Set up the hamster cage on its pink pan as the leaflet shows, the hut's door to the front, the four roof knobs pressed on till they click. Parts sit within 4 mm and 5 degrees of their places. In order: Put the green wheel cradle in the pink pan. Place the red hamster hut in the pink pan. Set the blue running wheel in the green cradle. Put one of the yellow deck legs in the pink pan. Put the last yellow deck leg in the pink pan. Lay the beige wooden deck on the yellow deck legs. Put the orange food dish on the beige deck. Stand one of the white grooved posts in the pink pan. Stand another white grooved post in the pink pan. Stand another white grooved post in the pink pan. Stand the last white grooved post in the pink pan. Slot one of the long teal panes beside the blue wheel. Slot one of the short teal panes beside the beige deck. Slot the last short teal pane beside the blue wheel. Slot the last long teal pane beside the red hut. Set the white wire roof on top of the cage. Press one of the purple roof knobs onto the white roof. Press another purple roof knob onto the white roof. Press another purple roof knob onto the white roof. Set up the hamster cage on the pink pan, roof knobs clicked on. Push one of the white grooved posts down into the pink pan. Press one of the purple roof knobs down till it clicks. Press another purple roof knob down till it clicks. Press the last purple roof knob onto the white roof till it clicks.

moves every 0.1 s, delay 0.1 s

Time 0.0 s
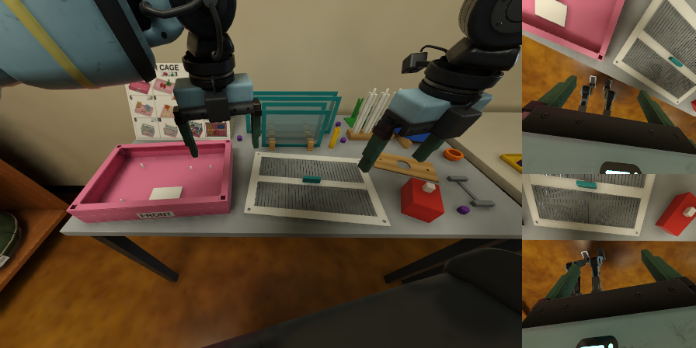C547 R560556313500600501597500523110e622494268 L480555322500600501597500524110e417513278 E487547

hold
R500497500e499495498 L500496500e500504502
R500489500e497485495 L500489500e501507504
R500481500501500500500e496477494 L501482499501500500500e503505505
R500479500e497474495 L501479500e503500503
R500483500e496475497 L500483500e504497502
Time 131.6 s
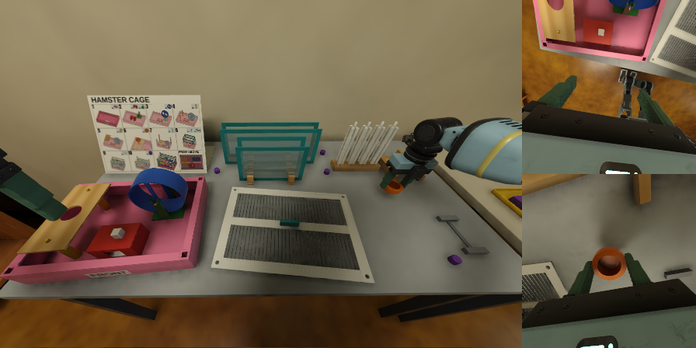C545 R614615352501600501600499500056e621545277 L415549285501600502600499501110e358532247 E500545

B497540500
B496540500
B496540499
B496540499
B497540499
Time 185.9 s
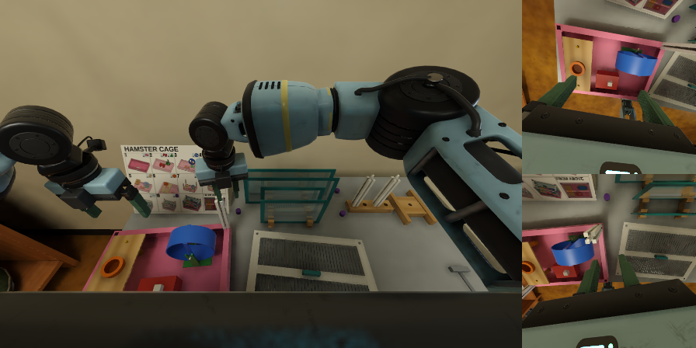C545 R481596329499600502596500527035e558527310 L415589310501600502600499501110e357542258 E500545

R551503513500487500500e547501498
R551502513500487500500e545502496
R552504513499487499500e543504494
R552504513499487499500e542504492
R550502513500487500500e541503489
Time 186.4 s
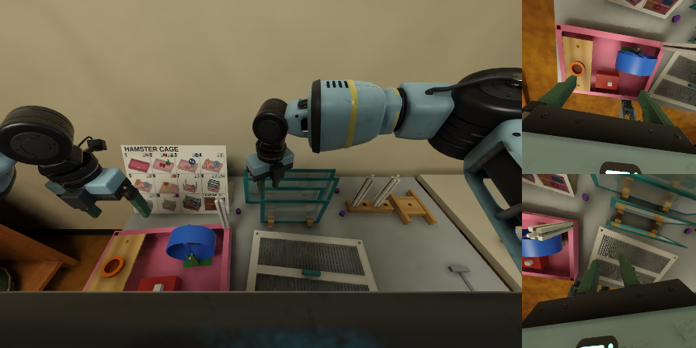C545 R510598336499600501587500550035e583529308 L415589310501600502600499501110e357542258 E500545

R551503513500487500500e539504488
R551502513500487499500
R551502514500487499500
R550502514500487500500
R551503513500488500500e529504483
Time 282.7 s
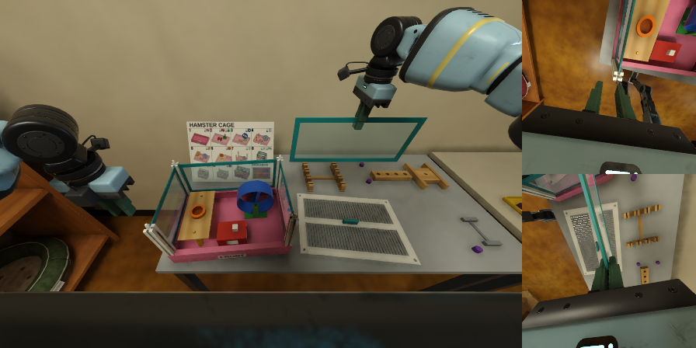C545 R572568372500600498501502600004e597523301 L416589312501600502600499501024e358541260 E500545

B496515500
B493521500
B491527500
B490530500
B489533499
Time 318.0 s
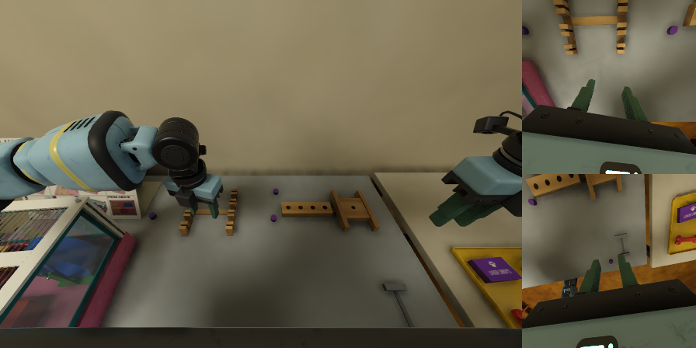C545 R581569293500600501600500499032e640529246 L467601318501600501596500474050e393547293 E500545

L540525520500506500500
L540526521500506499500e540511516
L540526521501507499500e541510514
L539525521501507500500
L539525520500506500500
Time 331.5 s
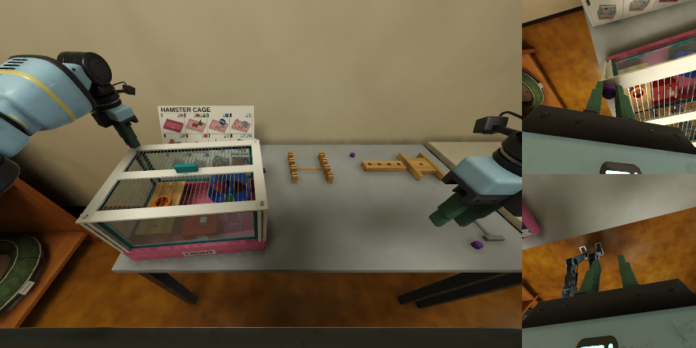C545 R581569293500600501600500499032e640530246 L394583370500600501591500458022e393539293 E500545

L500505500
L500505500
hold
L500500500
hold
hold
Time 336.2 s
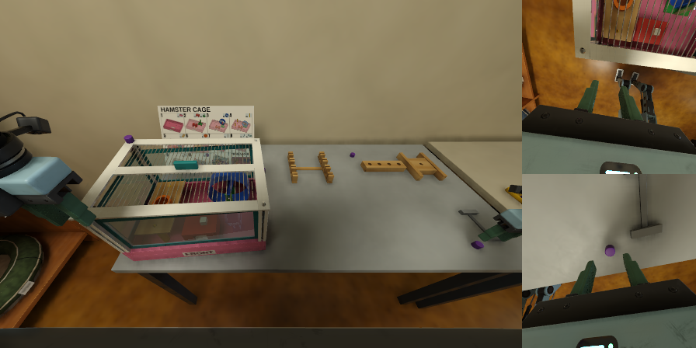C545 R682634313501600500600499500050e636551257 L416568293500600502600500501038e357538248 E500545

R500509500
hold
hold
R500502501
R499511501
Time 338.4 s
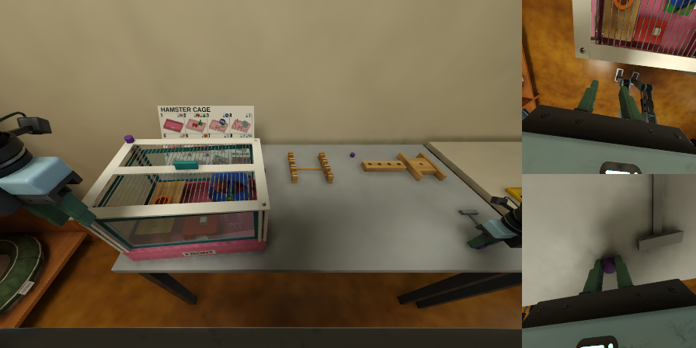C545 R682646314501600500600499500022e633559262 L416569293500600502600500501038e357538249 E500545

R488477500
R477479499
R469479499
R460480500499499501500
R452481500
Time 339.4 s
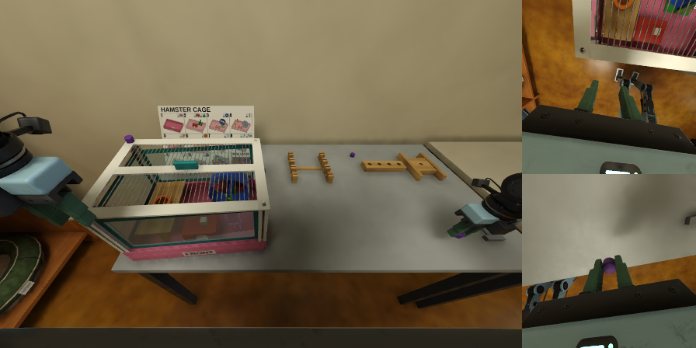C545 R643624314501600501600499501022e643545240 L416569293500600502600500501038e357538249 E500545

R449482499e499494505
R449482500500499501500e498494508
R449482500e497493512
R449481500
R449482499499499500500
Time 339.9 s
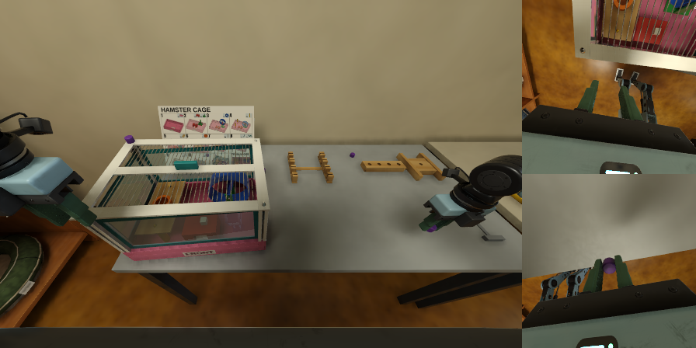C545 R615614314501600501600499503022e642541245 L416569293500600502600500501038e357538249 E500545

R449482499
R449482500500499501500
R449482500
R449482499e485487530
R449482499500499500500e482485532
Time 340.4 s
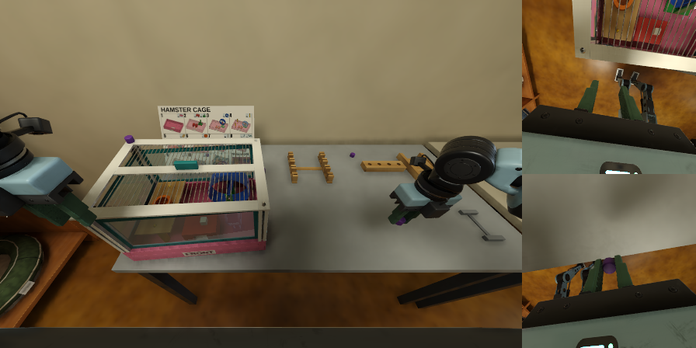C545 R586604314500600501600500504022e636536259 L416569293500600502600500501038e357538249 E500545

R449481500e480484532
R450481501e476484533
R450482500499499501500e474484532
R450482500e470485532
R449482500e467484531
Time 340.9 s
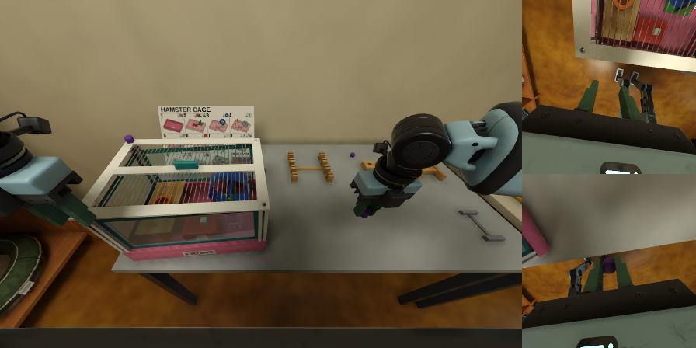C545 R558594314500600501600500505022e622527277 L416569293500600502600500501038e357538249 E500545

R449482500501499500500
R450482500
R450482500500499501500
R450482501e458484521
R449482500
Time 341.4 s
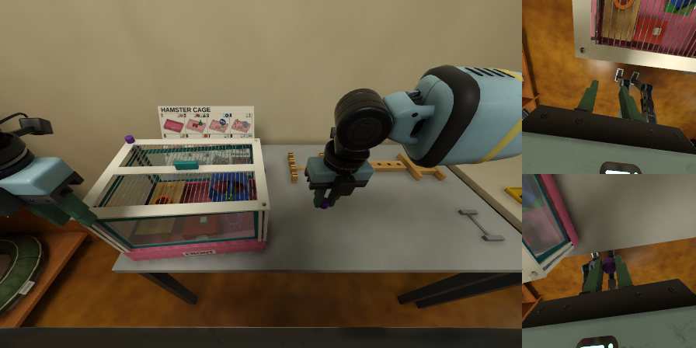C545 R530584314500600501600500507022e600519291 L416569294500600502600500501038e357538249 E500545

R449481500500499500500
R449481500
R453486500
R464499500e466495507
R477510500e479501505 L500500500
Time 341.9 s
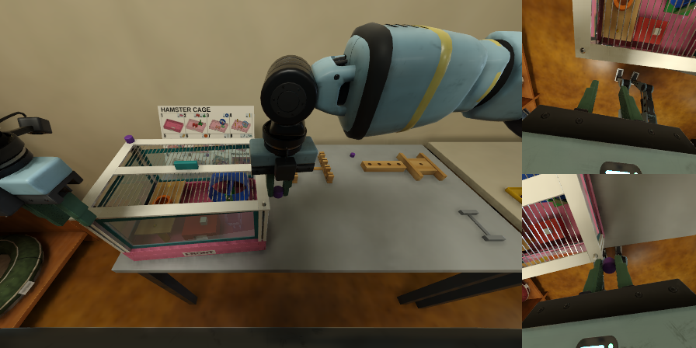C545 R503575314500600501600500508022e577514298 L416569293500600502600500501038e357538249 E500545

R489514501501499501500
R497513501
R500507501
hold
hold
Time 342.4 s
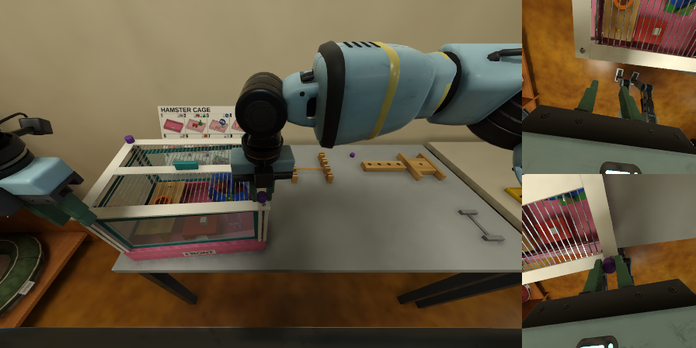C545 R499581315499600502600501508022e574516299 L416569294500600502600500501038e357538249 E500545

hold
R501501499
R501503498500501500500
R501504499
R500505500
R500505500
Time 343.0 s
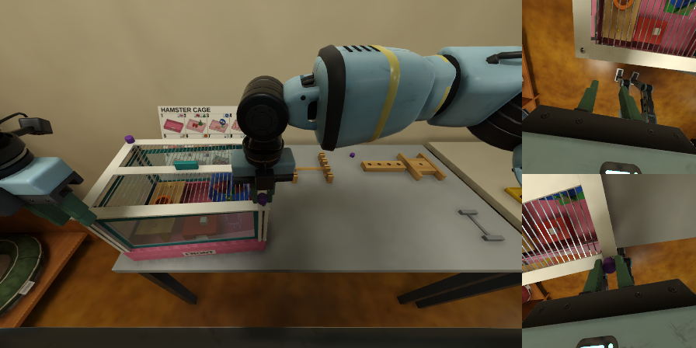C545 R499582315499600502600501507022e575517300 L416569294500600502600500501038e357538249 E500545

R500505500
R500506500
R500500500
hold
hold
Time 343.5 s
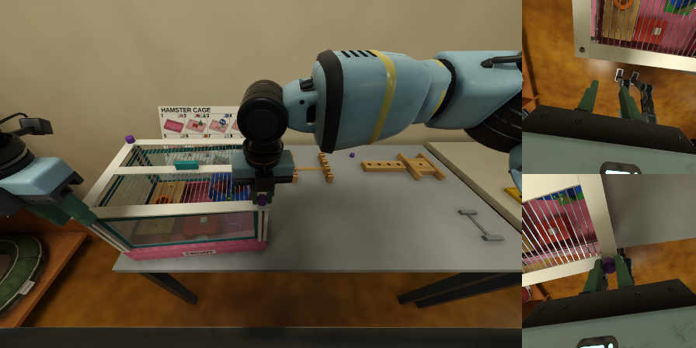C545 R499583314499600502600501507022e574517300 L416569294500600502600500501038e357538249 E500545

hold
hold
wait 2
R500499501
R500499502
R500501502499499500500
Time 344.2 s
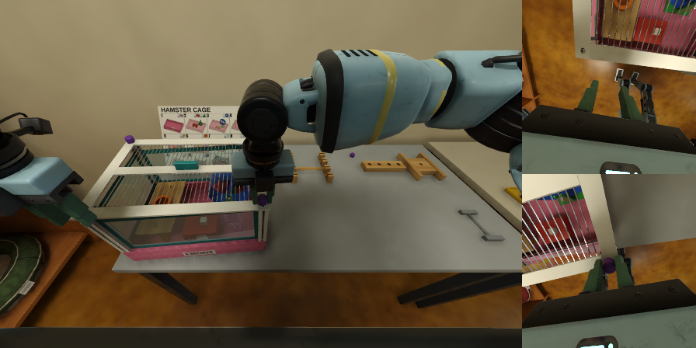C545 R499582315499600502600501507022e574517300 L416569294500600502600500501038e357538249 E500545

R500504501
R500506501500500500500
R500500500
hold
hold
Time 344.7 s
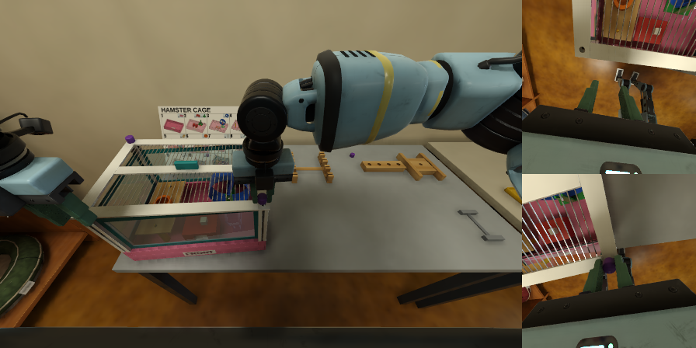C545 R499583315499600501600501508022e574518300 L416569294500600502600500501038e357538249 E500545

hold
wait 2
R501500500
R501498500
R501498499
R501500498
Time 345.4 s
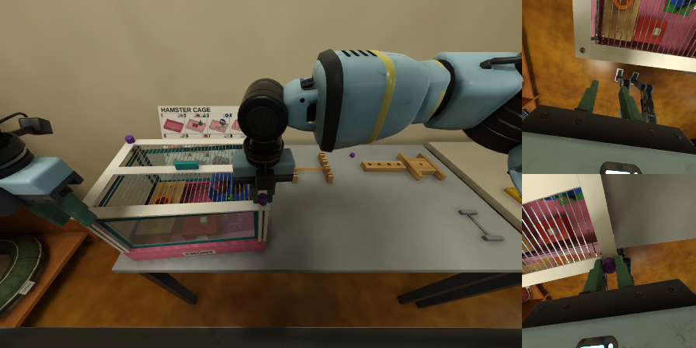C545 R499582315499600501600501508022e575518300 L416569294500600502600500501038e357538249 E500545

R501502497
R501504498
R500505500
R500505500
R500505500
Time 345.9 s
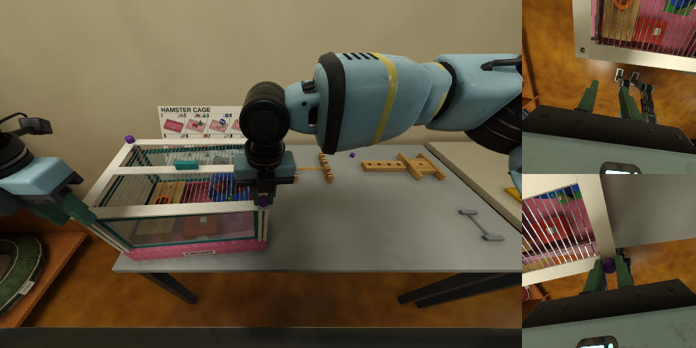C545 R500584314499600501600501508022e575519300 L416569294500600502600500501038e357538249 E500545

R500505500
R500504500
hold
R500502500
hold
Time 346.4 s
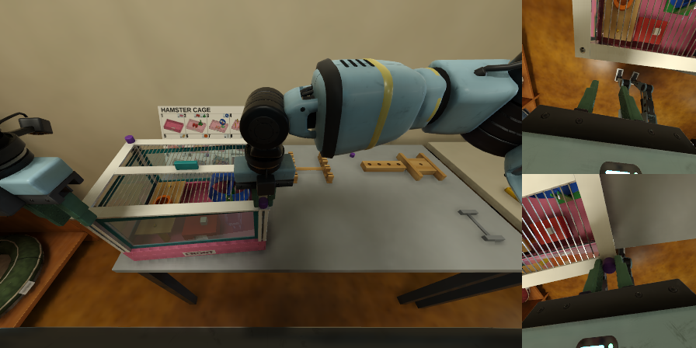C545 R500585314499600501600501508022e575519300 L416569294500600502600500501038e357538249 E500545

R500500500
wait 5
R500504500
R500507500
R501509500
R501512500
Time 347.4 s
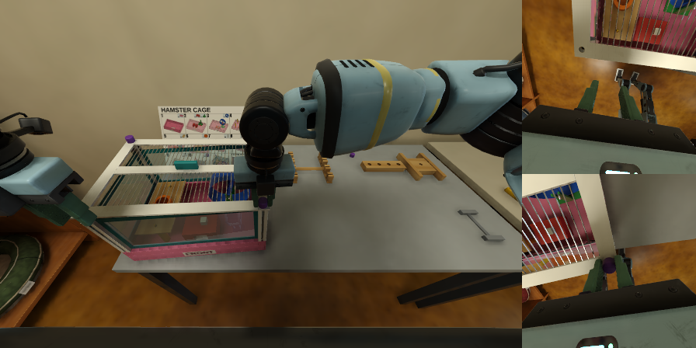C545 R499586315499600502600501508022e575520301 L416569294500600502600500501038e357538249 E500545

hold
R501511500
R501507500
R501504500
R501502500
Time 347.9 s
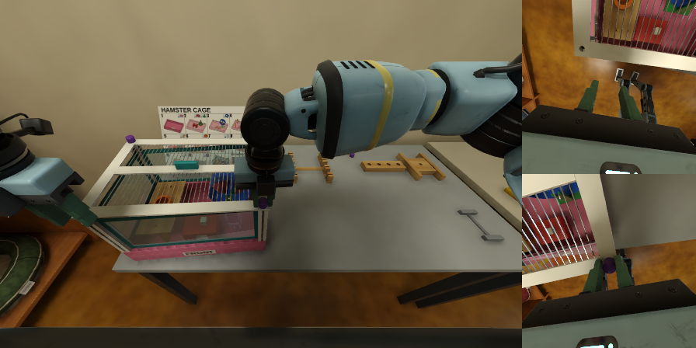C545 R500585314499600502600501508022e575520301 L416569294500600502600500501038e357538249 E500545

R500501500
R500500500
hold
hold
R500500500499500500516
hold
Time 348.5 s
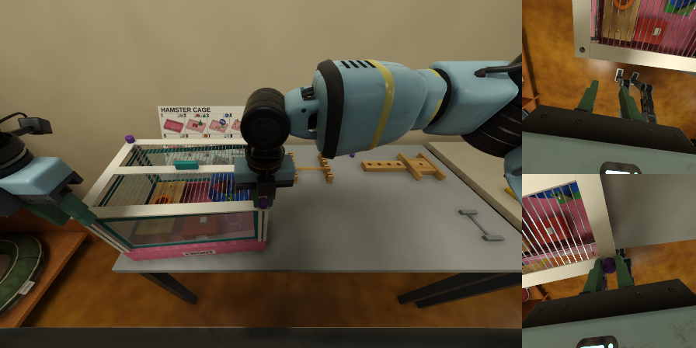C545 R500585314499600501600501508030e576520300 L416569294500600502600500501038e357538249 E500545

hold
hold
R500497500
R500489500
R500482501
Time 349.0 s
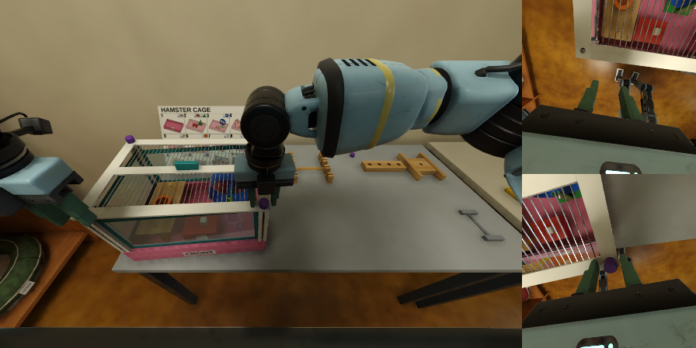C545 R500583314499600501600501508038e575519300 L416569294500600502600500501038e357538249 E500545

R500480500501500500500
R500485500
R500493500
hold
hold
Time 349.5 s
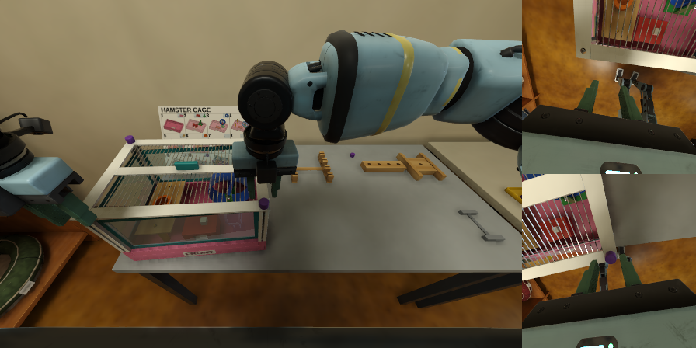C545 R500577314499600502600501508038e576516299 L416569294500600502600500501038e357538249 E500545

R500500500
B501500500
B507500500
B518500500
B531500501
B543500501
B553501501
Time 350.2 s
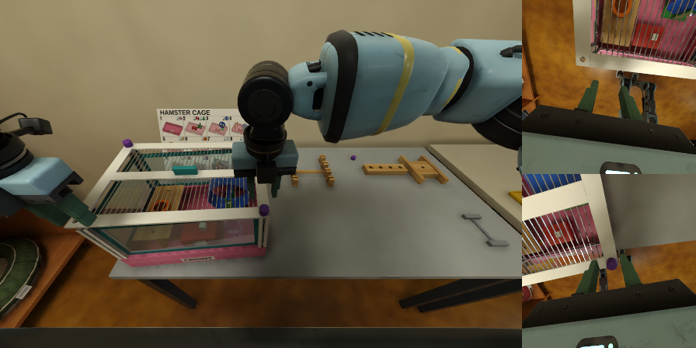C545 R500577315499600502600501508038e576516303 L416569294500600502600500501038e357538252 E500545

B559501500
B561500501
B561500501
B559500501
B554500500
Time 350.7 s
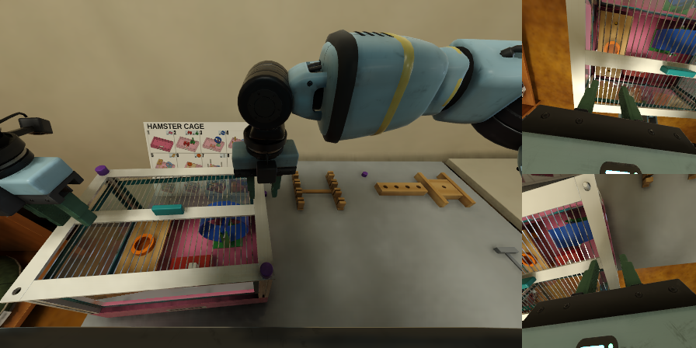C545 R500577314499600502600501508038e576516302 L416569294500600502600500501038e357538252 E500545

B544501501
B534501501
B522500500
B509500500
hold
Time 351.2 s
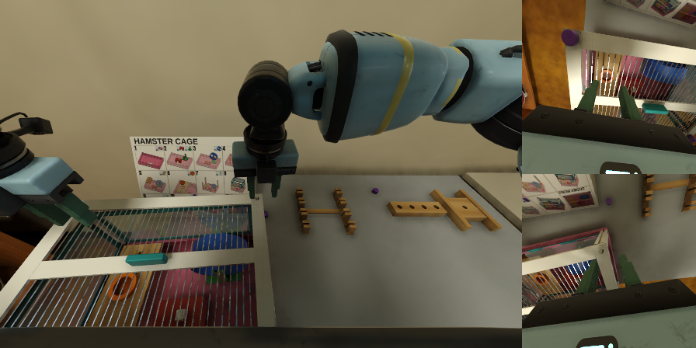C545 R500577314499600501600501508038e576516298 L416569293501600501600499501038e357538248 E500545

hold
hold
hold
hold
hold
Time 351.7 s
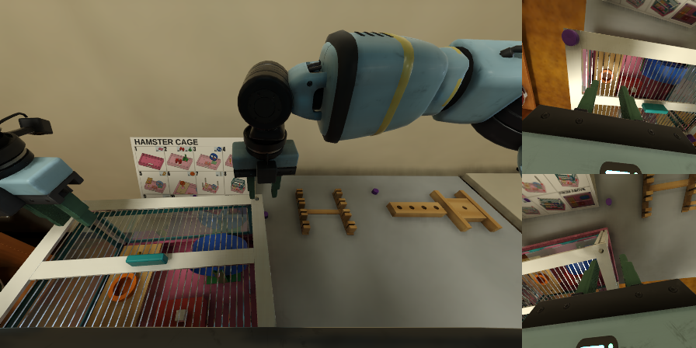C545 R500577314499600502600501508038e576516299 L416569294500600502600500501038e357538248 E500545

hold
R504493502500500500512
R511489505501500500500
R525498511502501500500
R537511517503501500500
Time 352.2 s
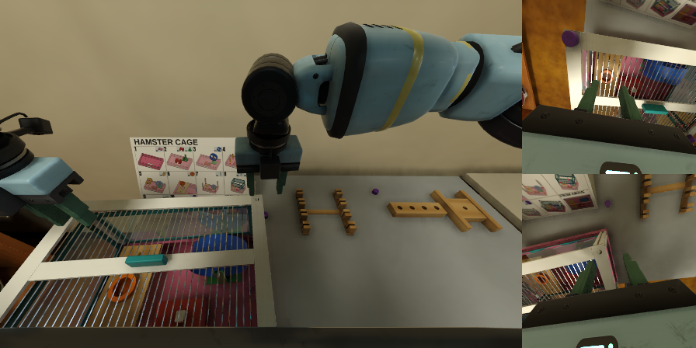C545 R503574316499600503600501508050e581516298 L416569294501600502600499501038e357538249 E500545

R543519520503501500500
R544521521503501500500e536511490
R544520521504501500500e535509488
R544519521504501500500
R544520521503501500500
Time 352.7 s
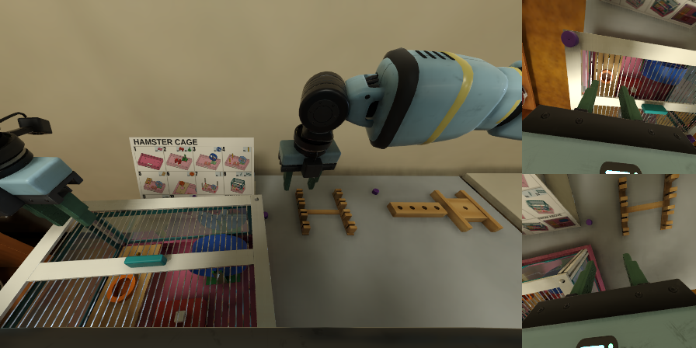C545 R527584327498600509600501506050e600522292 L416569293501600502600499501038e357538248 E500545

R544521521503501500500
R544520521504501500500e527513485
R544520521504501500500e524512485
R544520521504501500500e522512485
R543520520504501500500e519511486
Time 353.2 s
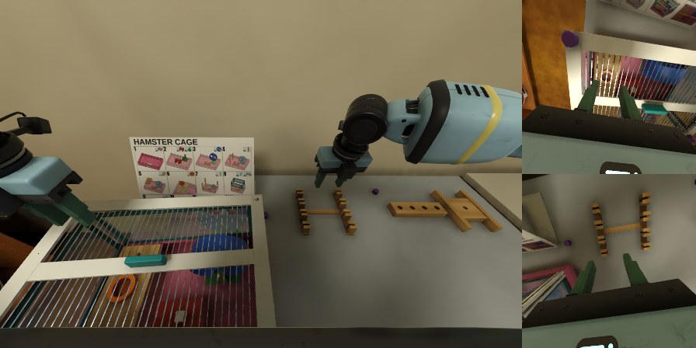C545 R551596339498599516600501505050e615530285 L416569294501600502600499501038e357538249 E500545

R544520521504501500500
R544520521504501500500
R544520521504501500500
R544520522504501500500
R544520522504501500500e508509492
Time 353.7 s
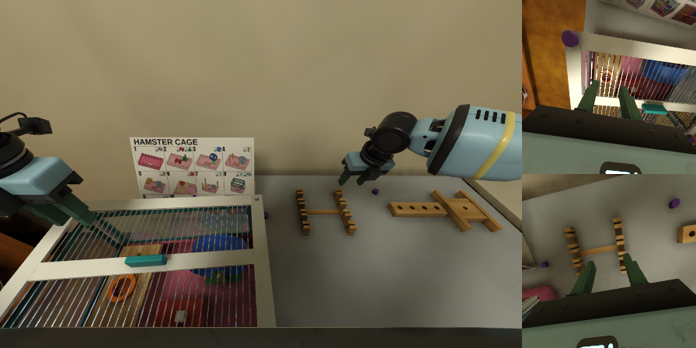C545 R576607350499597522600501503050e623538278 L416569293501600502600499501038e357538249 E500545

R544520521504501499500
R544520521504502499500
R544521521504502500500
R544520521504501500500
R544520521504501500500
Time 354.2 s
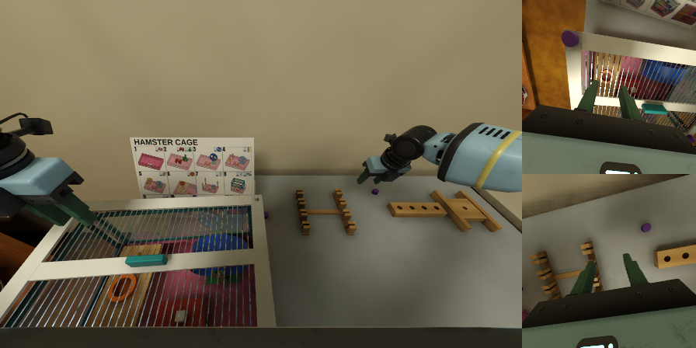C545 R600618361500596529600500501050e625545276 L416569294500600502600499501038e357538249 E500545

R544520522504501500500e494513507
R542521521504501500500
R533523516
R521525511502501500500
R510522506
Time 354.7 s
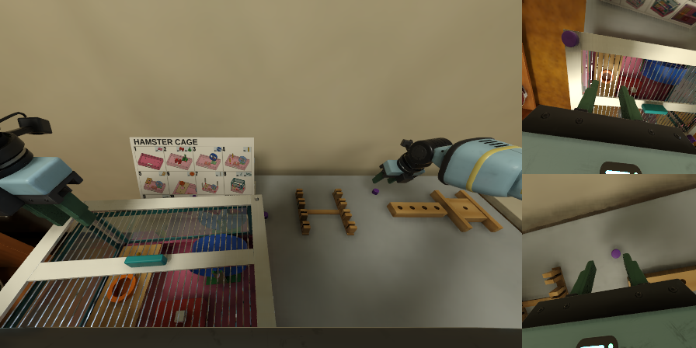C545 R622630371500594534600500499050e620554280 L416569293500600502600500501038e357538249 E500545

R503516502
R500508500
hold
hold
hold
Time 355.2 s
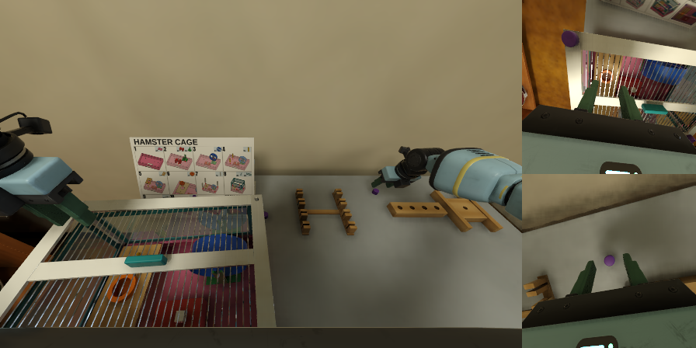C545 R623636372501594535600500499050e619557281 L416569294500600502600500501038e357538249 E500545

R499512501500500499500
R498523501
R498524501
R500518501
R500510500
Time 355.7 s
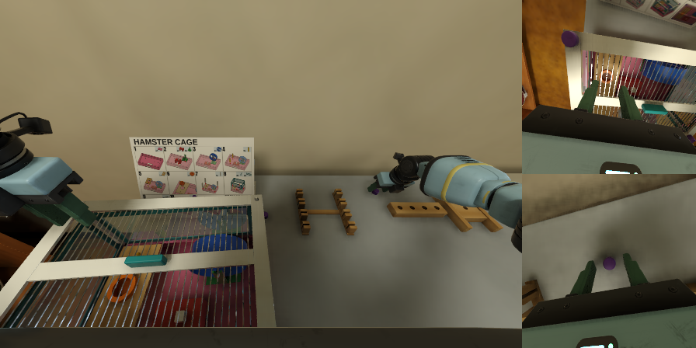C545 R623645372501594534600499499050e615562283 L416569293500600502600500501038e357538248 E500545

R500503500
hold
R500501500500500500460
R499500500500500500460
R500500500500500500460
R501500500500500500466
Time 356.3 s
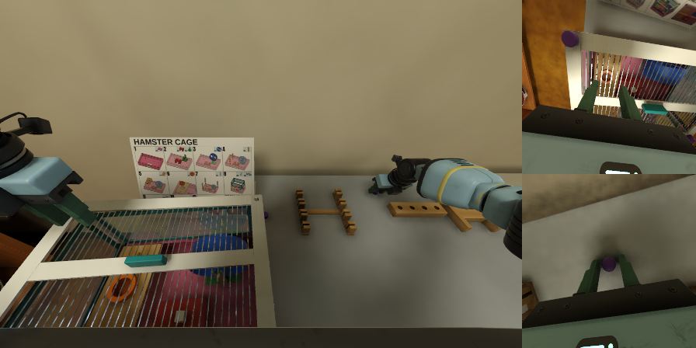C545 R623646372501594535600499499022e614563283 L416569293500600502600500501038e357538249 E500545

R500500500
hold
hold
hold
R499491500
R497481499e509484497
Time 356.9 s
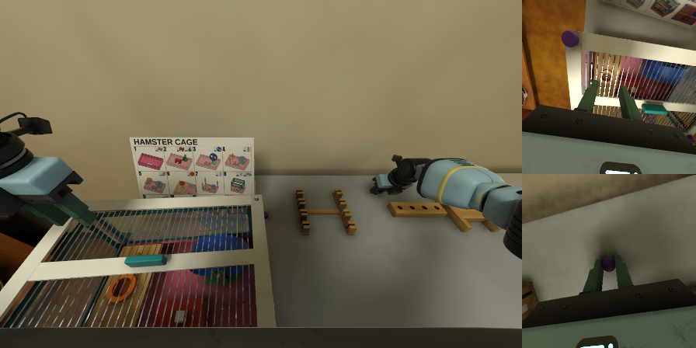C545 R623644372501594535600499499022e615562283 L416569293500600502600500501038e357538248 E500545

R487473494e515475492
R474470488500499500500
R463472484
R458476481
R456477481499499501500
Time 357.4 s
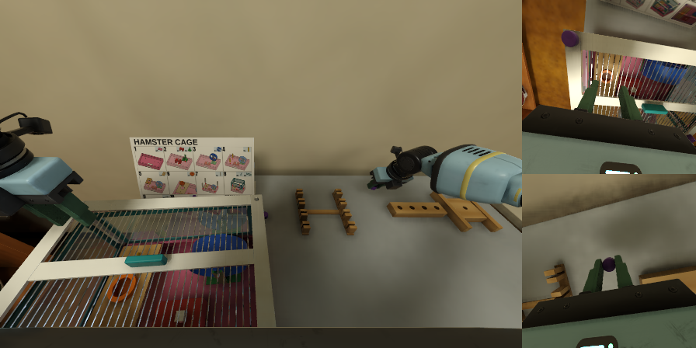C545 R608630366501594535600499500022e623549277 L416569294500600502600499501038e357538249 E500545

R456477481e505483495
R456477481500499500500e502483498
R456477480500499500500
R456478480499499500500
R456477481499499500500
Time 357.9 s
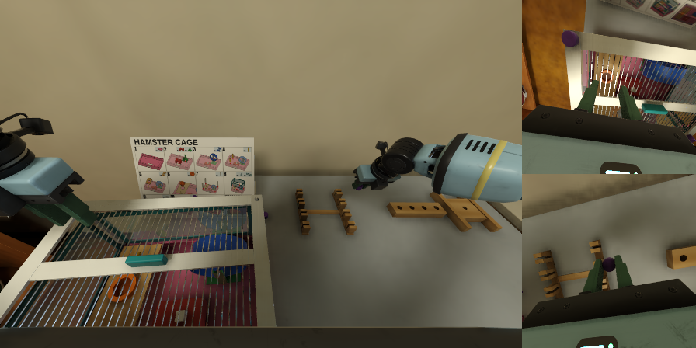C545 R584618356500594535600499502022e625542276 L416569294500600502600500501038e357538249 E500545

R456477481e493487507
R456477481500499500500e491487509
R456478481e490488510
R456479481499498501500e487488512
R457477482
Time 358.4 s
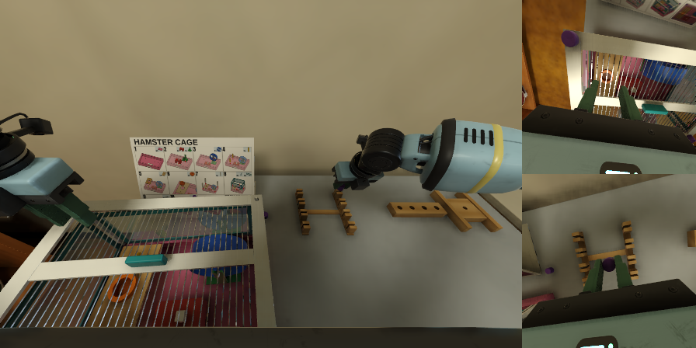C545 R559605345499594535600500504022e620535281 L416569294500600502600500501038e357538249 E500545

R457477481
R456478481500499500500
R456478481e474484517
R456478481500499500500e471483517
R457478481e469483516
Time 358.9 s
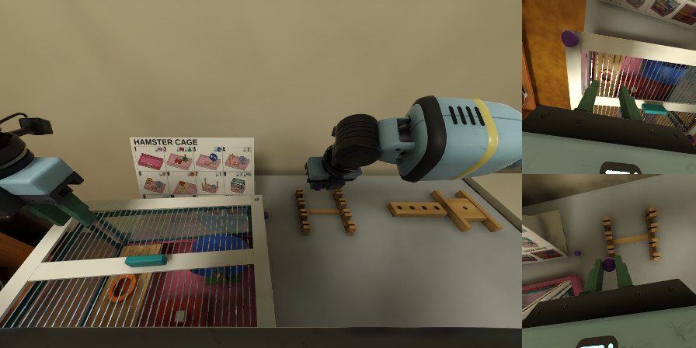C545 R535592335498593535600500505022e607527290 L416569294500600502600500501038e357538249 E500545

R457477481499499500500
R457477481
R456477481500499500500
R456478482e461483510
R457478482500499500500e461481507
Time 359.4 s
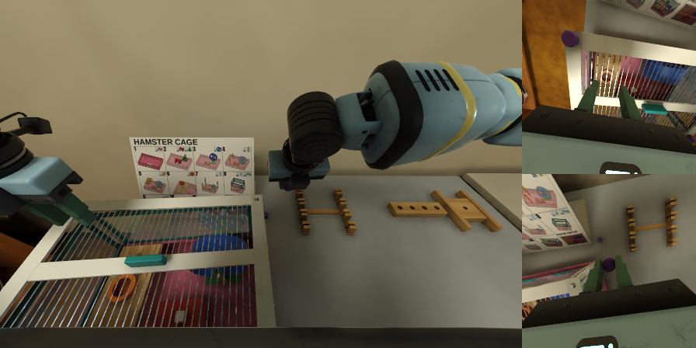C545 R511580324498594535600500506022e588518297 L416569294500600502600500501038e357538249 E500545

R459480482
R467493486500499501500
R477506491
R489513496
R497513499
